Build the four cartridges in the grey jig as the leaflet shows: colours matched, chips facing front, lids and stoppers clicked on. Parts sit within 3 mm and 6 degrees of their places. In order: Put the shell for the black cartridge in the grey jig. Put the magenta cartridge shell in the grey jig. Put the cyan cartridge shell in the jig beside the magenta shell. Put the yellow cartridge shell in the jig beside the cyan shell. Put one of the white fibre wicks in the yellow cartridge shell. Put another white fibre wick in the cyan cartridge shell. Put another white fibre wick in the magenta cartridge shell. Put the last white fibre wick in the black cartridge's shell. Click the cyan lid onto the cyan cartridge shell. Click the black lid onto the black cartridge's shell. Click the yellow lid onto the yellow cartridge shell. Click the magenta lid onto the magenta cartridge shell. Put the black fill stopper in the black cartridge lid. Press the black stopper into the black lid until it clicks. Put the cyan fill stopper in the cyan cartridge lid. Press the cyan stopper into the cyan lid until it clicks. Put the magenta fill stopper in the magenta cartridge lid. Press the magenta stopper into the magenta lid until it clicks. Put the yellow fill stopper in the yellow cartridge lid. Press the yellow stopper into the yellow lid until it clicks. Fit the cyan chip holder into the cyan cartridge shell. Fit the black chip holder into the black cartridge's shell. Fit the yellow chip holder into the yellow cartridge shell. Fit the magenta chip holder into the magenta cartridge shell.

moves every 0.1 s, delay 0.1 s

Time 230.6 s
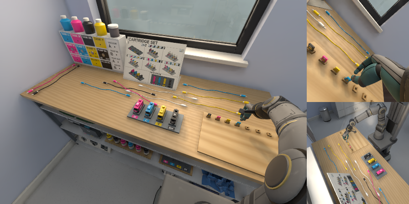C547 R615621334500600500544500590000t514531603i514549604m505536561e559549252

R501505500500501500500
hold
hold
hold
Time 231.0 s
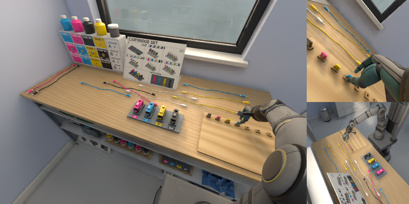C547 R616624334500600500545500589007t513525604i513554605m505536563e560549253

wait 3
R500500501
hold
hold
R500505500
R500509500500499500500
R500511500
R500510500
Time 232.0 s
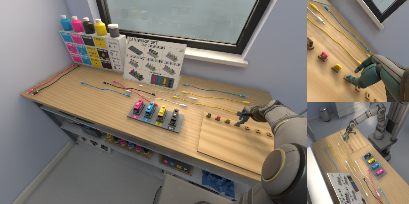C547 R615625334500600500545500589007t513525604i513554605m505536563e560549254

R501507500
hold
hold
hold
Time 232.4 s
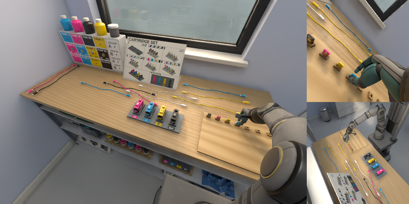C547 R616628334500600500544500590007t513525604i513554605m505536563e560550255

R500500500
hold
Rt500502500i500498500
Rt500504500i500496500
Rt500504500i500496500
Rt500504500i500495500
Rt500504500i501495500
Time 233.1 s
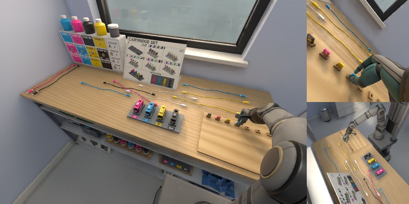C547 R615628334500600500544500590003t513528604i513551605m505536563e560550255

Rt500504500i501495500
Rt500504500i501495500
Rt500504500i500495500
Rt500502499i500497499
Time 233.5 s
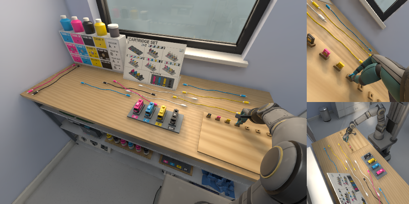C547 R615628334500600500544500590000t513531604i514546606m505536563e560550255

Rt501505498i501493497m500500498
Rt501508497i502493497m500500497
Ri501495497
Rt501513497i501494498m500500497
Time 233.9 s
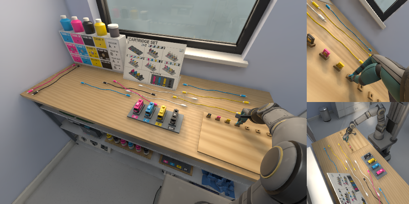C547 R616628334500600500544500590000t513530605i514542605m505536561e560550255

Rt501512497m500500497
R500499500
R500491500
R499481500i501493497m500500497
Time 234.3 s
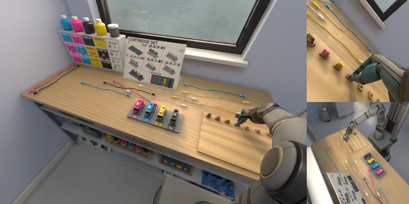C547 R615628334500600500544500590000t513531605i514543605m505537558e560550255

R494465501
R485454501
R466454503m500500498
R447461505500500500500
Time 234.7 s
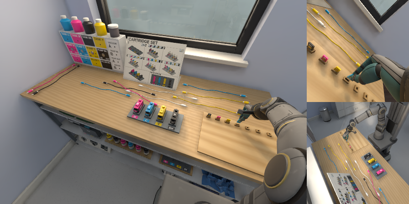C547 R614619334500600500544500590000t513531605i514542605m505537555e559549250

R433473507501500500500
R425482508m500501499
R422489508502499499500
R420494508
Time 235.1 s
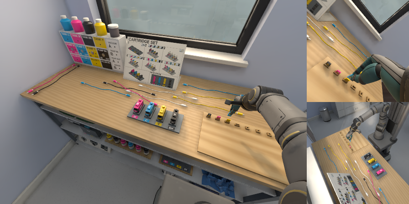C547 R595609336500600501544499590000t513531605i514542605m505537553e557547240

R420497508
R419499508501499500500
R419500508
R419500508502499500500
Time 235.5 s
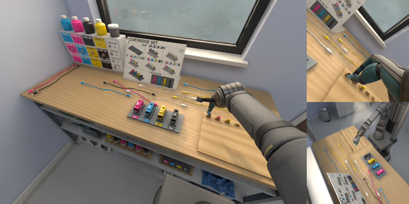C547 R569607339502600502543497590000t513531605i514542605m505538553e555547236

R419500508
R419500508
R419500508502500500500
R419500508502499500500
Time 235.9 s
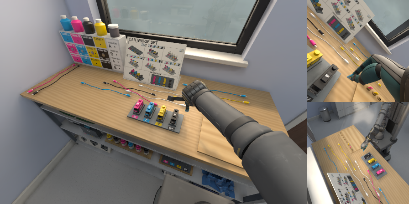C547 R544607342502600504542496591000t513531605i514542605m505538553e552547240

R419501508
R420503508502499500500
R424506507t503512496i501494498e475510536
R432508506
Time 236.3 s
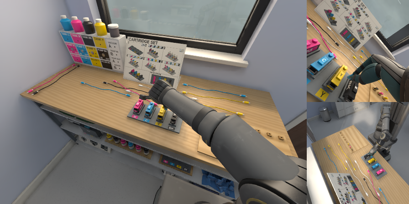C547 R518607344503600505542494591000t513531605i514542605m505538553e548549250

R450512504
R468514503
R484512502
hold
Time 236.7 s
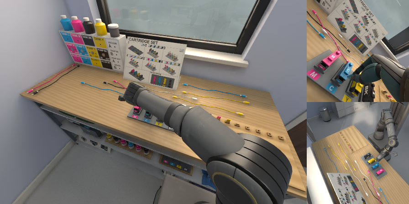C547 R500611346503600506542493591000t513532605i514543605m505538553e541552259

hold
hold
hold
hold
hold
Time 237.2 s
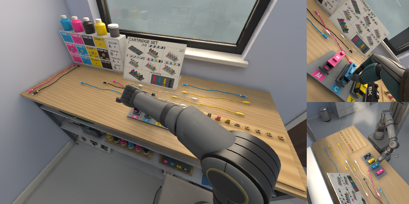C547 R497613346503600506541493591000t513532605i514543605m505538553e540553261

R502499500
R503499500
hold
hold
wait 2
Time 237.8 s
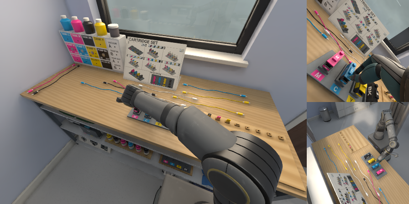C547 R498613346503600506541493591000t513532605i514543605m505538553e540552260

Rt501509497i501495498
hold
Rt500509497
Rt500510497
hold
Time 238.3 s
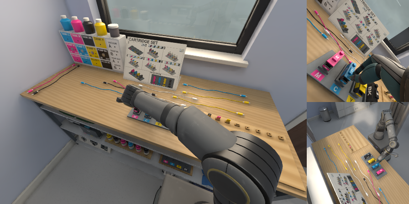C547 R498613346503600506541493591000t513531605i515543605m505538553e540552260

hold
hold
hold
hold
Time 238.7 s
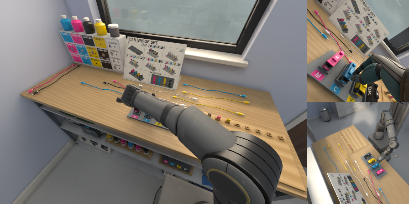C547 R498613346503600506541493591000t512532605i515543605m505538553e540552260

hold
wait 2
R501500500499503501500
R501501500498508502500
R500502501496513503500
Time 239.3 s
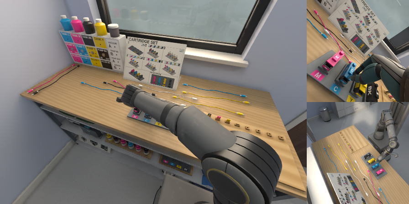C547 R498613346502600506543494590000t512532605i515543605m505538553e540553261

R500502501495516503500
R501503501496515502500
R501505501
R501506501
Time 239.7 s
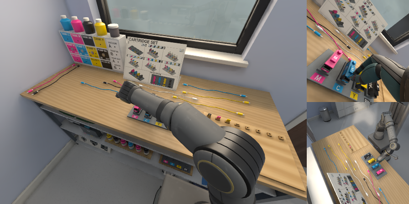C547 R498614346500600501557499582000t512532605i515543605m505538553e537554264

R501507500
R502507500
R502507500
R502507500500500501500
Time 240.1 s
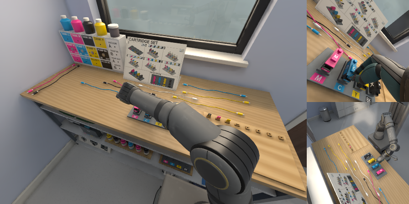C547 R498616346500600501559499581000t512532605i515543605m505538553e536555265

R501507501
R501507501
hold
hold
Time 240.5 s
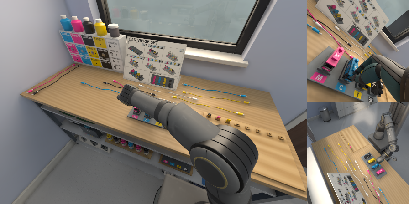C547 R498618347499600501559500581000t512532605i515543605m505538553e536556266

hold
hold
Rt501506499i500496499
Rt500501500i500499500
Rt500499500i500501500
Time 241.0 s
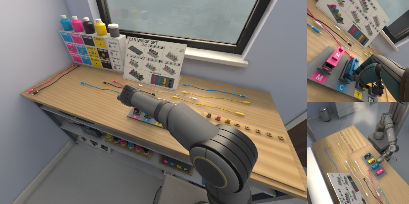C547 R498619347499600501559500581000t512531605i515543606m505538553e536556266

Rt500499499i500501500
R501500500t500498499i500502500
Rt501498500i500504501
Rt501495500i499511501m500499502
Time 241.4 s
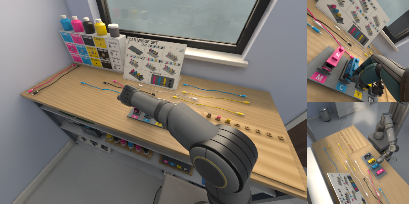C547 R498619347499600501559500581000t511529605i515543605m505538553e536556266

Ri498513500m500500505
Rt500498500i498508500m500500505
Rt501502499i499504498m500500505
Ri499504499m500500502
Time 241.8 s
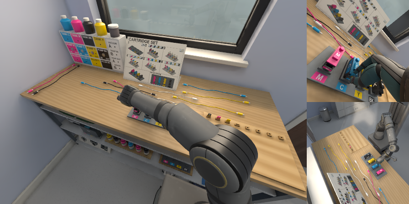C547 R498619346499600501558500581005t512525605i514549606m505537557e536556266

Ri499505500m500500502
Rt500501500m500500502
hold
R502499500i499506501m500500502
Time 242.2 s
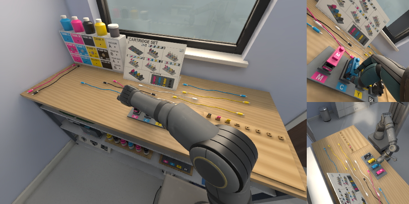C547 R498619347499600501558500581003t513527604i513549604m505537560e536556266

R502496500
R502492501i499506502
R503485501
R510480501
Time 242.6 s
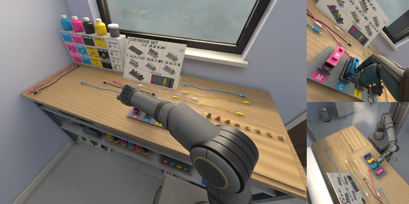C547 R498618346499600501559500581005t513527604i513552605m505537562e537555266

R528480500500499500500i499500500
R548483501499498500500i500497500
R565488501499497500500i501496499
R575492501500496500500
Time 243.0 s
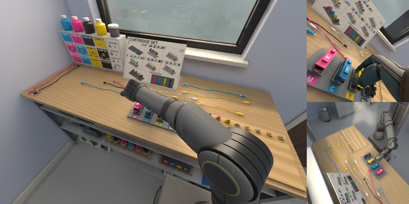C547 R504612347499600501558500582006t513527604i512554606m505537562e540553262

R580496501500496500500
R583498501500496500500
R583499501500495499500
R583500500500495499500
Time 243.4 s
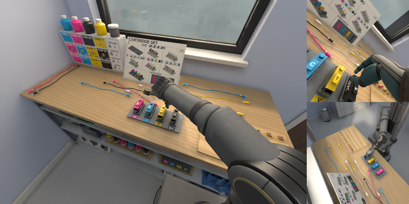C547 R528610347499600501554500584004t513527604i513551605m505537562e548549253

R583501500500495499500
R583503501500496500500
R582507501500496500500
R579513501500496500500
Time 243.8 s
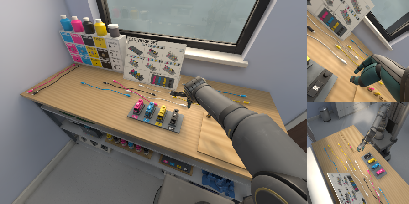C547 R554611348500600500549500587004t513527604i513551605m505537562e552548247

R571522501500496499500
R559529500500497499500
R539530500
R522526500
